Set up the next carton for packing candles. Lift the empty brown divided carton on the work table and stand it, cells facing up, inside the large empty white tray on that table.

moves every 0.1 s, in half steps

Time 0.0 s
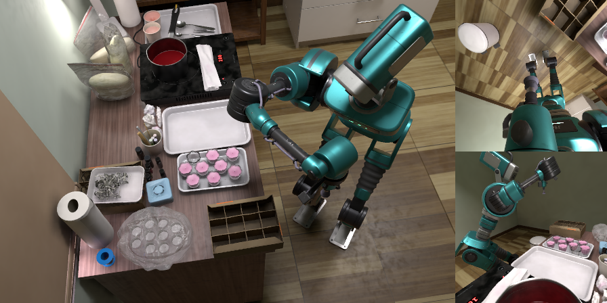C557 R550737370500600500417500556040e502703420

hold
R496502501
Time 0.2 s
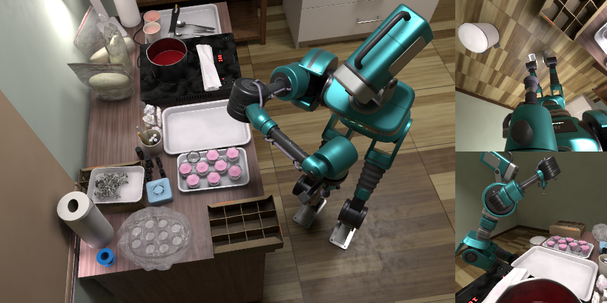C557 R550737370500600500417500556040e502703419

R488508502500502500500
R470520502500504500500
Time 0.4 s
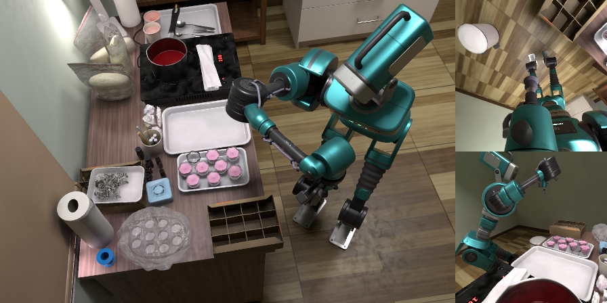C557 R548739370500600500417500556040e501703420

R449532504500506500500
R431542506500508500500
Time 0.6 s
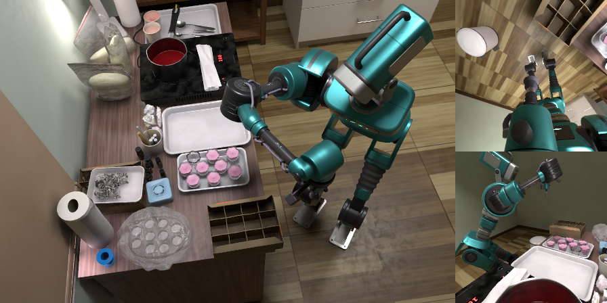C557 R542743371500600500419500559040e497705422

R423550505500510500500
R419552506500510500500
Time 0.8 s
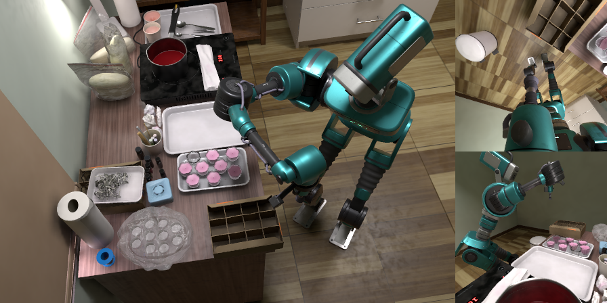C557 R533748371500600500421500562040e492709426

R417552507500510500500
R420554507500510500500e464530538
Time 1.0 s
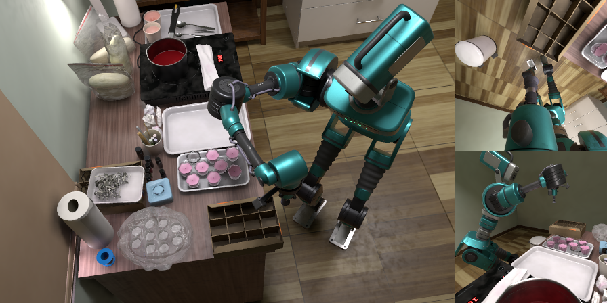C557 R524754372500600500424500565040e488713430

R423558505500510500500e470526536
R429564505500510500500
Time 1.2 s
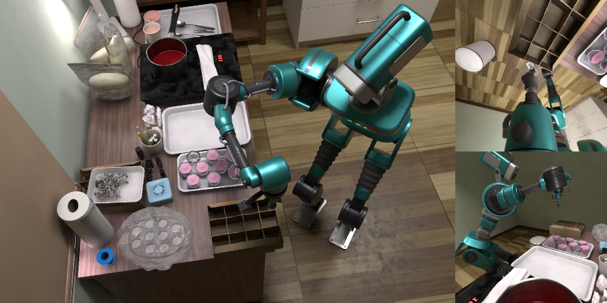C557 R515761373500600500426500568040e484716434

R434570506500510500500
R444576505498510501500
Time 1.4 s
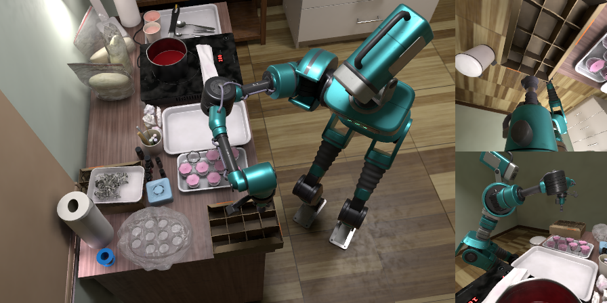C557 R508769373500600500429500570040e481720437

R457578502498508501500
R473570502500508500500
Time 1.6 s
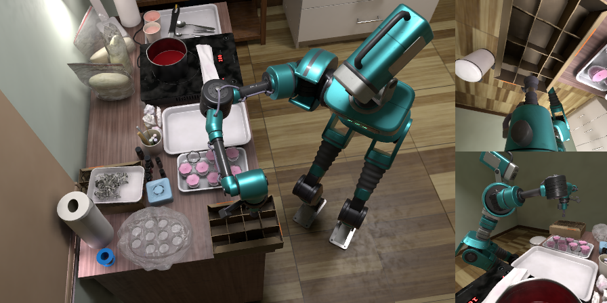C557 R504778374500600500431500572040e480725439

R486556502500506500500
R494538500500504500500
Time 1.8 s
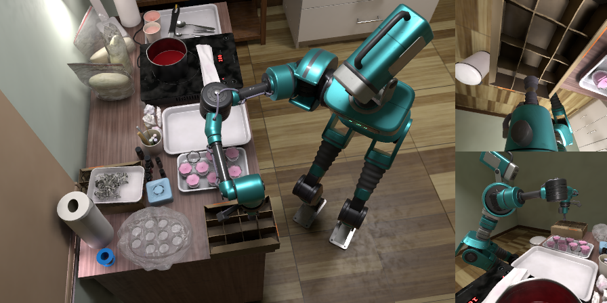C557 R503783374500600500433500574040e479728439

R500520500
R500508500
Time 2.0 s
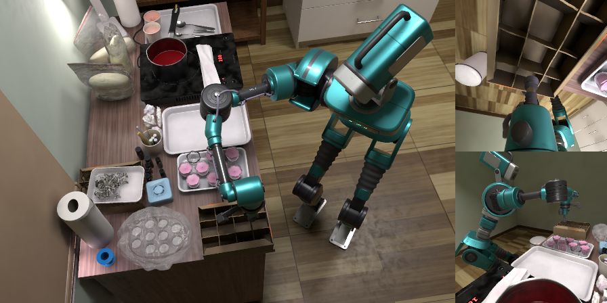C557 R503785374500600500433500574040e479729439

hold
hold
hold
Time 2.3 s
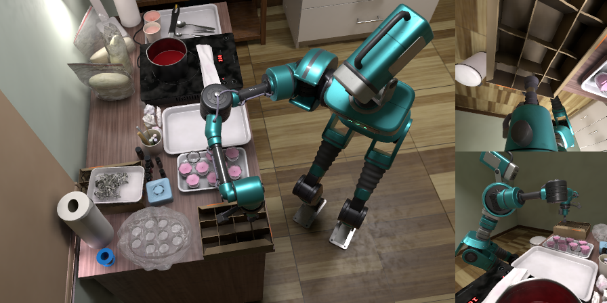C557 R503785374500600500433500574040e479730439

R493500498
R481502496
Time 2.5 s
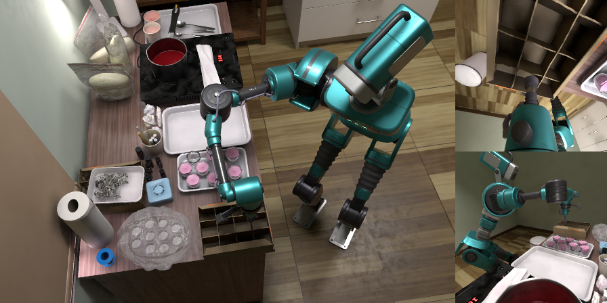C557 R502785373500600500433500574040e479730439

R471516493
R465534493500500500460
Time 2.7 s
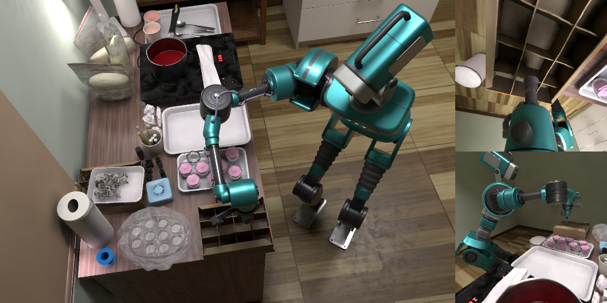C557 R498788373501600500433500574040e479731439

R476550494e500518497
R492558496
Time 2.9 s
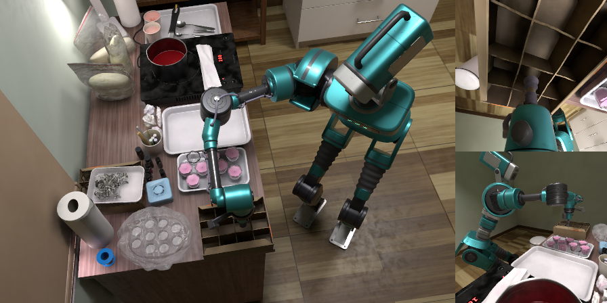C557 R496794372501600500433500574000e479733439

R500556500
R500548500
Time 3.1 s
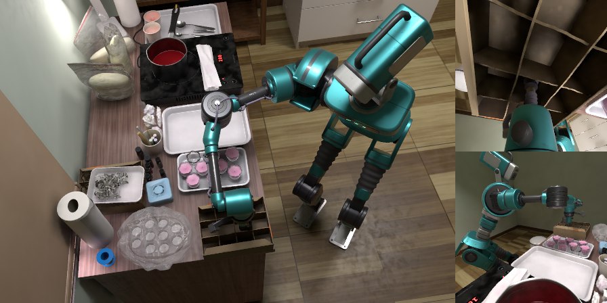C557 R496800372501600500433500574000e479736438

R500536500
R500524500
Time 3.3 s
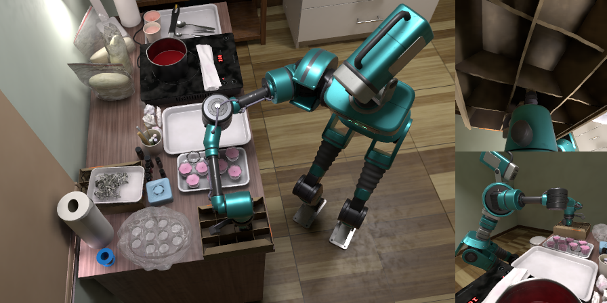C557 R496803372501600500433500574000e479738437

R500512500
R500506500
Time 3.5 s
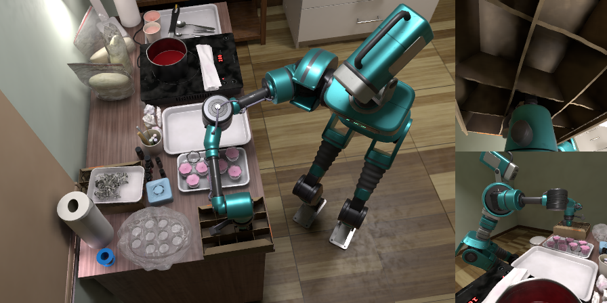C557 R496804372500600500433500574000e479739437

hold
hold
R500498500
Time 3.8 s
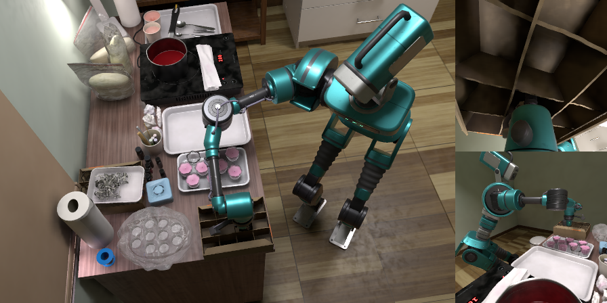C557 R496804372500600500433500574000e479739437

R500488500
R501462502
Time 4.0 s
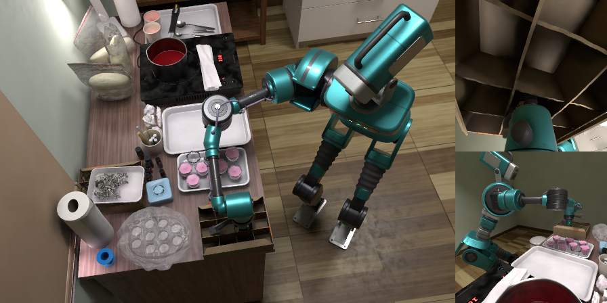C557 R496803372500600500433500574000e479738437

R500438506
R492426528
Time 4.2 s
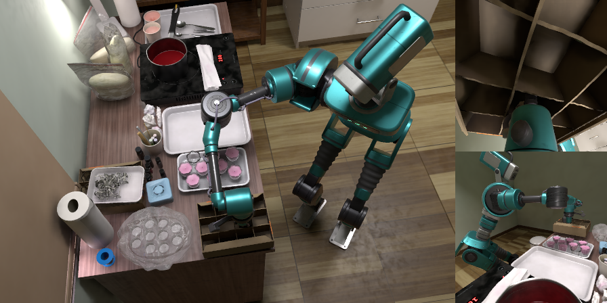C557 R496796373500600500433501574000e479735439

R484428555
R479446578e478468579
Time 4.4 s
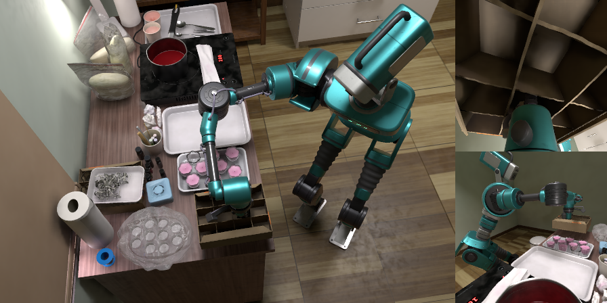C557 R494788378500600499433501574000e476731446

R475470594
R473488601501502502500
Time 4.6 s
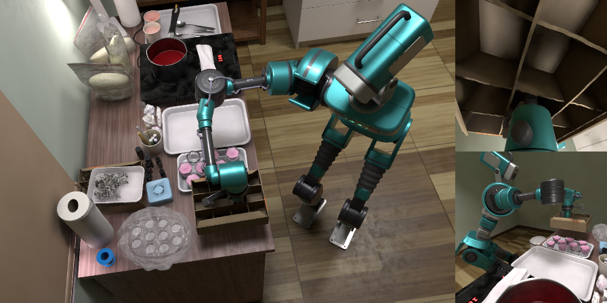C557 R492785388500600499433501574000e474729456

R471496603
R471500603
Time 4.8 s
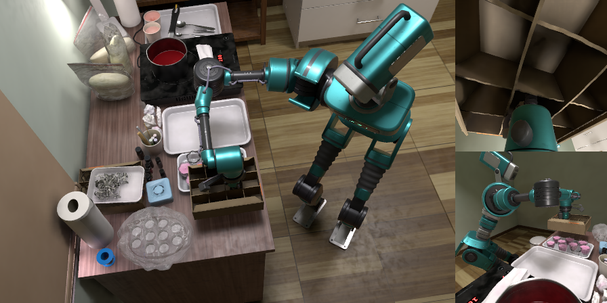C557 R489784400500600499434500575000e473730468

R470502604502500499500
R471502603
